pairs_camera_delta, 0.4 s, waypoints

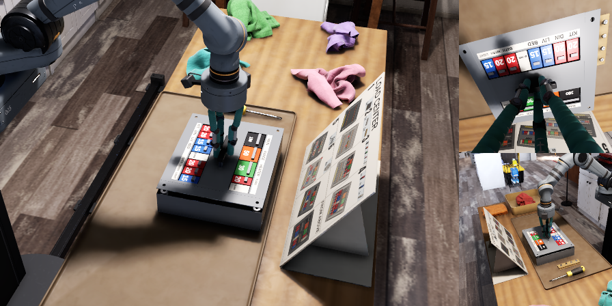R -16 -11 1388, -3 76 64, -29 -62 73, 22. Base. Camera 1837, 3 -76 -65

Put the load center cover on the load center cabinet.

position x=-1 y=+6 z=+4 rotation rx=+0.0 ry=+0.0 rz=-0.1 grip=-22
